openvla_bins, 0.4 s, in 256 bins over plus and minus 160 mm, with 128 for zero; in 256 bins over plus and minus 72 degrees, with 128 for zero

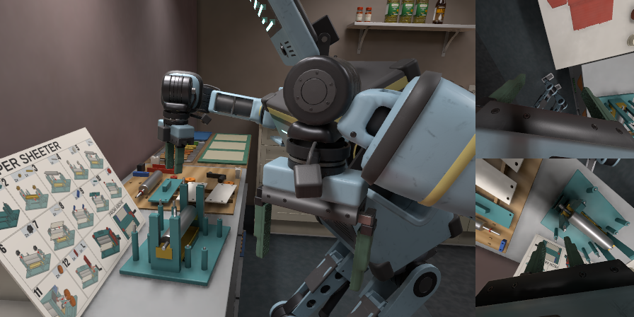R -174 22 909, -10 96 28, 64 27 -71, 37. L 85 127 412, -3 96 27, -85 -17 49, 110. Base. Camera 471, 3 -96 -27

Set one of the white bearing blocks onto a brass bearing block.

117 116 162 125 155 138 85 128 128 128 128 128 128 255 128 128 128
